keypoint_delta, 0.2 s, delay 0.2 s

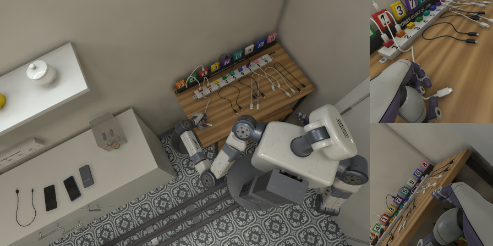R 482 1415 453, -92 -2 40, 40 -1 92, 96, tips 15 -12 123, 21 106 124, 4 106 125, -13 107 122, -28 104 102. L -57 1421 471, 42 90 -11, -26 0 -97, 10, tips 18 -30 106, 18 -65 108, 6 -44 74, -10 -40 66, -22 -40 59. Base. Camera 2256, -13 94 32, 99 13 0

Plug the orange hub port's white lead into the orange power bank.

R500500500 L518523495499500495502500504t500501501i500500500m500500500r500500500l500500500
